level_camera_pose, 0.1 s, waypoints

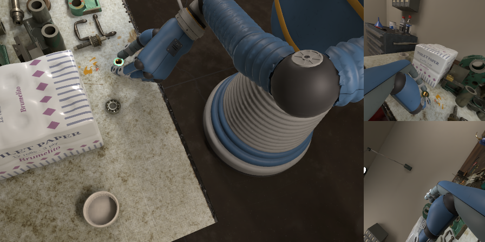R -79 683 866, -13 -15 -98, -97 -21 16, 154, tips 26 -17 196, 37 167 199, 7 168 200, -22 168 194. L -91 836 513, -69 70 17, 24 0 97, 10, tips 26 -49 197, 30 -98 200, 11 -72 101, -19 -69 90. Camera 909, 10 92 37, 99 -11 0
R480671467487485402403479516154t500500500i500500500m500500500r500500500 L477709378431570517524500597010t500500500i500500500m500500500r500500500

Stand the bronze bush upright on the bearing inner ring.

L479712354429570508511500599000t503477493i503523492r500501500
